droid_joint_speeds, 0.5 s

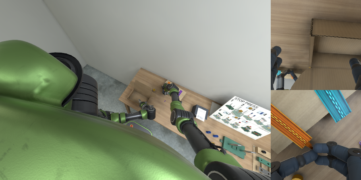R joints -14 29 37 33 -33 129, 627 -46 27, 0 0 -100, -74 -67 0, 0, tips 0 -6 128, 12 4 130, -12 4 129. L joints -51 -12 96 -48 -101 -32, 380 70 98, 50 2 -87, 2 100 4, 126, tips 0 75 145, 12 -74 147, -12 -74 146. Torso joints 796. Base. Camera 88 30 981, 38 21 -90, 48 -88 0

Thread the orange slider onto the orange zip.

[0.00, 0.02, -0.04, 0.02, 0.01, -0.02, 1.00, 0.000, 0.000, 0.000, 0.000, 0.000, 0.000, 0.000, 0.000, 0.000, 0.00, 0.00, 0.00, 0.00, 0.00, 0.00, 0.00, 0.000, 0.000, 0.000, 0.000, 0.000, 0.000, 0.000, 0.000, 0.000, 0.000, 0.000, 0.000, 0.000]
